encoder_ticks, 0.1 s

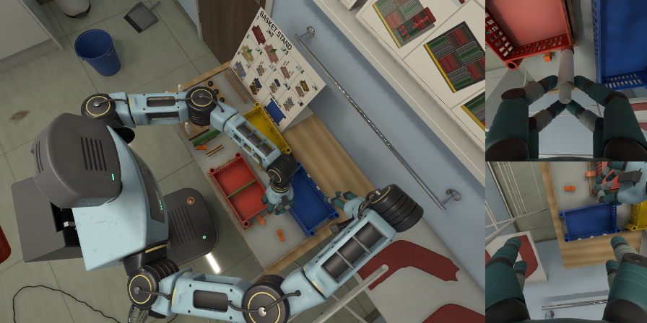R joints 114 33 -93 52 -80 110 111, 574 -288 369, 0 0 -100, 0 100 0, 112, tips 19 -66 131, 19 66 131, -19 66 131, -19 -66 131. L joints 84 -7 -85 62 -87 74 61, 467 -177 157, -6 -37 -93, 99 -10 -3, 17, tips 19 16 131, 19 -17 131, -19 -7 129, -19 7 128. Torso joints 755. Base. Camera 271 -231 1066, 16 27 -95, 92 -39 4
3343,2421,995,2643,1135,3304,3308,112,19,-66,131,19,66,131,-19,66,131,-19,-66,131,2999,1972,1083,2752,1060,2885,2743,17,19,16,131,19,-17,131,-19,-7,129,-19,7,128,755,0,0,2048

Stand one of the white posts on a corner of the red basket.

3343,2421,995,2643,1135,3304,3308,112,19,-66,131,19,66,131,-19,66,131,-19,-66,131,2992,1969,1079,2745,1056,2878,2738,2,19,11,129,19,-6,127,-19,-6,128,-19,5,128,755,0,0,2048
